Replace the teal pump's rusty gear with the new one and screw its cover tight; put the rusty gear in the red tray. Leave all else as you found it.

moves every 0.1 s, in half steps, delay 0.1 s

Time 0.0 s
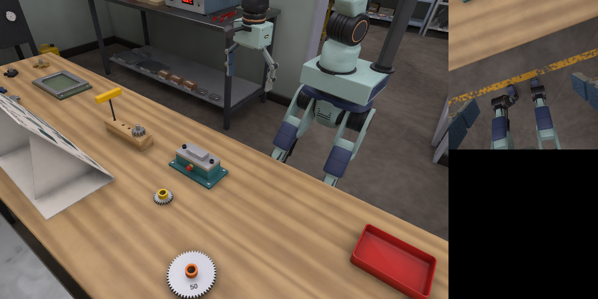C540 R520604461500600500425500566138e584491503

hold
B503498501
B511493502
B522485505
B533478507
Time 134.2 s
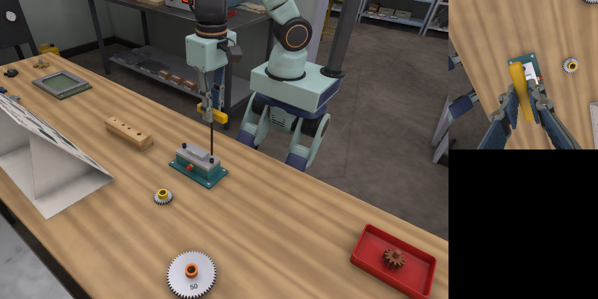C540 R493595402500600500455500411017e500508489

R501500498500382500500e454538507
R500500500499388502500
R500500500499420502500
R500500500500454500500
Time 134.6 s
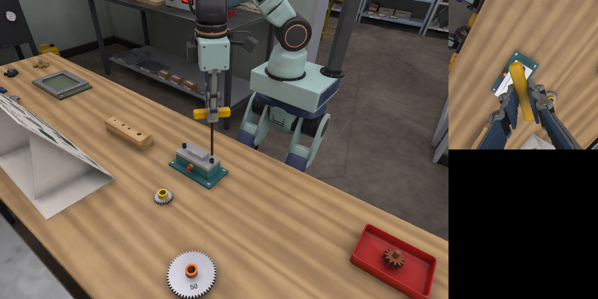C540 R493595402500600500529500404017e493514490

R500500500500480500500
hold
hold
hold
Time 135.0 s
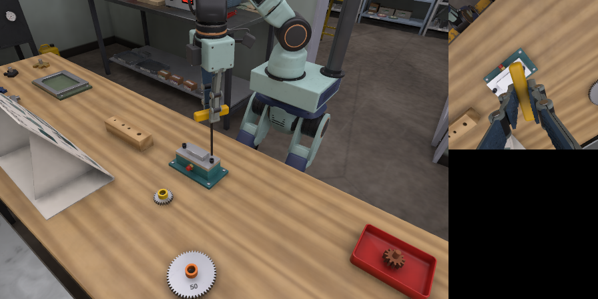C540 R493595402500600499549499413017e491516490

R502512501
R500524503
R500526503
R502520501500504500500
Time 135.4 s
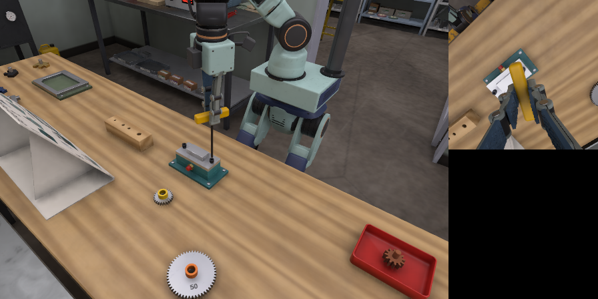C540 R493598403500600499548500413017e490516490

R500510500500528500500e502498497
R500502500501556498500e512488494
R501502498501584498500
R501502498501606498500
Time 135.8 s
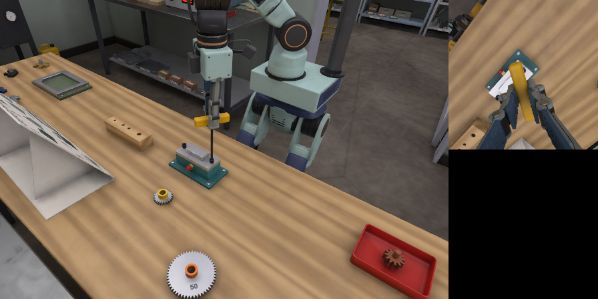C540 R493600403500600499529499404017e491515490

R501502498500616500500e541466489
R501502498500618500500
R500502500500616500500
R500502500501616498500
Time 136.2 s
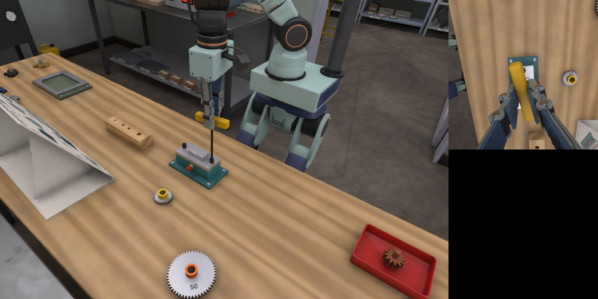C540 R493600403500600499447499415017e500508488

R500502500501618498500e538476484
R500502500500616500500
R500502500500618500500
R501502498501618498500e532486485
